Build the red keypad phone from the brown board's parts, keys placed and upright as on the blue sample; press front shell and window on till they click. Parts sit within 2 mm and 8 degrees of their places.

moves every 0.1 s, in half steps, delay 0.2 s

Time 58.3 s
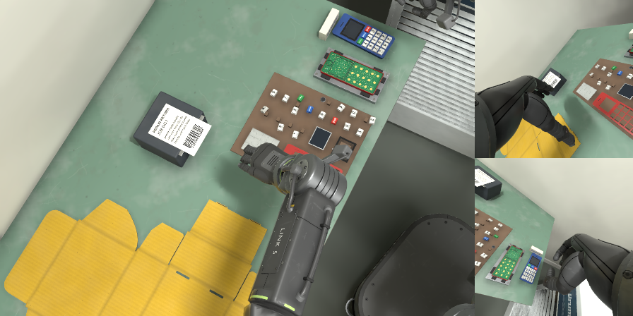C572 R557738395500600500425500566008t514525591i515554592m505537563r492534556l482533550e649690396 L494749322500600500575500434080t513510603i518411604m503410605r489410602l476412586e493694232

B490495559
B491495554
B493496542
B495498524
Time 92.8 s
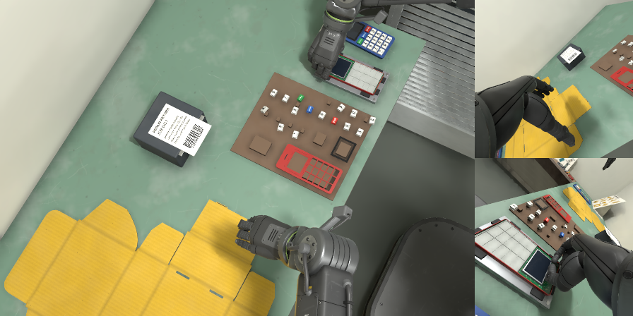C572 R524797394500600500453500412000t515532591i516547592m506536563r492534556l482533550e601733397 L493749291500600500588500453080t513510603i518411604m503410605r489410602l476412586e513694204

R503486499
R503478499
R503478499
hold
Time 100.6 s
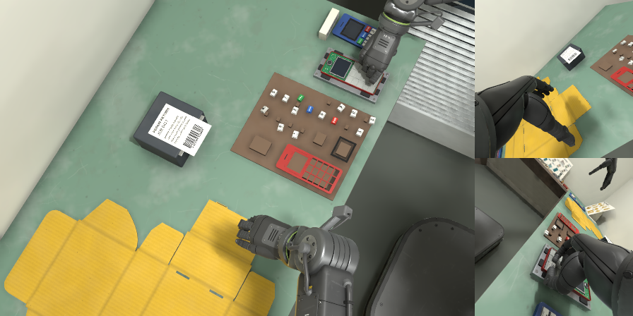C572 R550795389496600492447491416004t515526590i515549592m506536558r492535551l482533547e631730403 L493749291500600500588500453080t513510603i518411604m503410605r489410602l476412586e513694204

R503500499
R505500498
R507500499
R507500499t500502500i500498499
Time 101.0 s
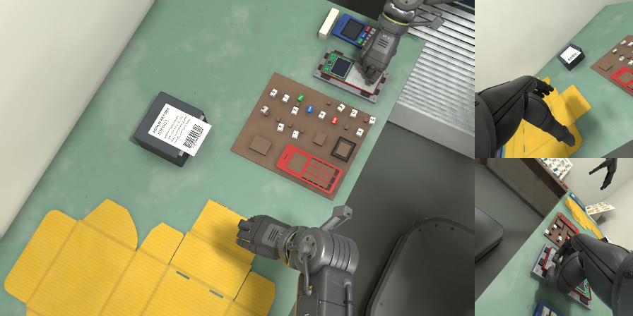C572 R550796389496600492447491416004t515526590i515549592m506536558r492535551l482533547e631730403 L493749291500600500588500453080t513510603i518411604m503410605r489410602l476412586e513694204

Rt500501500i500499500
Rt500499500i500501500
Rt500498500
Rt500497500i500502500
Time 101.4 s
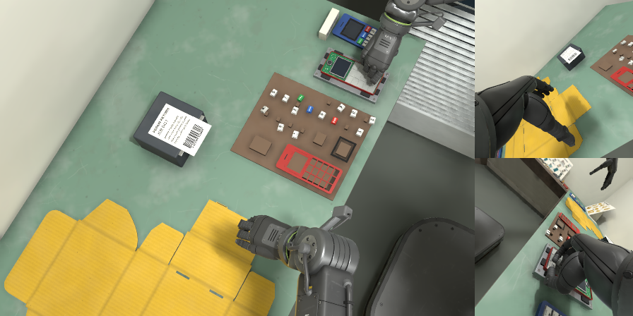C572 R551796389496600492447491416004t514526590i515550592m506536558r492535551l482533547e631730403 L493749291500600500588500453080t513510603i518411604m503410605r489410602l476412586e513694204

Ri499504500m500500502r500500501l500500501
Rt500499500m500500503r500499502
Rt500501500m500500503r500499503
R503496499m500500503l500500501
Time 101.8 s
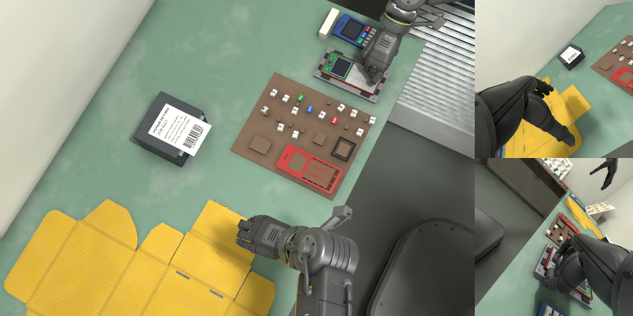C572 R551796389496600492447491416008t514524590i515552592m506536558r492535551l482533547e631730403 L493749291500600500588500453080t513510603i518411604m503410605r489410602l476412586e513694204

R503492499r500500502l500500501
R501486498500502500500t500502500i500498499l500500502
R495482496500508500500i500497498
R491482491500518500500i500498499r500500501
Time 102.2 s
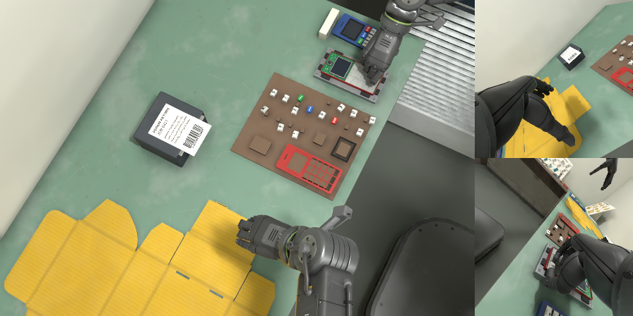C572 R551796389496600492447491416008t514525590i514554592m506536562r492534554l482533548e632730403 L493749291500600500588500453080t513510603i518411604m503410605r489410602l476412586e513694204

R479484483501530498500i500498500
R470486475501538498500i500498500m500500498r500500498l500500499
R458488467503544499500t500501499m500500497l500500498e490488502
R452490462502546501500t500499500i500499500m499500500r499500500l501500500e481488502
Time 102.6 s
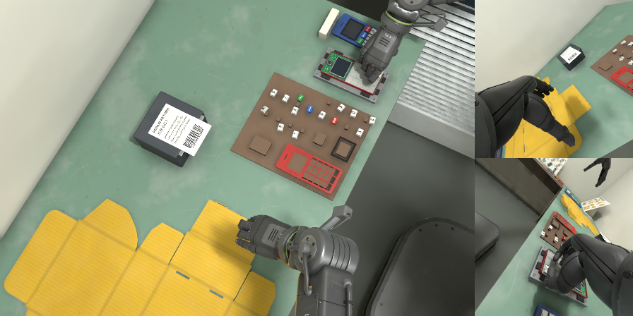C572 R549793388495600492439491421005t514526590i515552591m506536562r492534555l482533550e633729403 L493749291500600500588500453080t513510603i518411604m503410605r489410602l476412586e513694204

R448492460500546500500t500500501i500501500r500500502
R446494459500546500500t500500501m500500502l500500501
R446496459500546500500l500500501
R446496459500546500500
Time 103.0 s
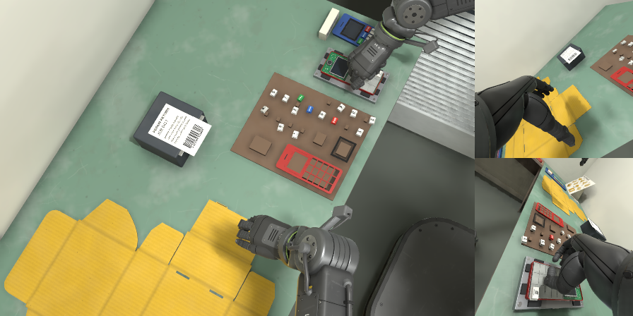C572 R542791383495600495422493438004t514527590i515550591m505536561r492534554l482533549e631727404 L493749291500600500588500453080t513510603i518411604m503410605r489410602l476412586e513694204

R446498459500546500500
R445498458501546498500
R445500458503546499500
R444502460502546501500
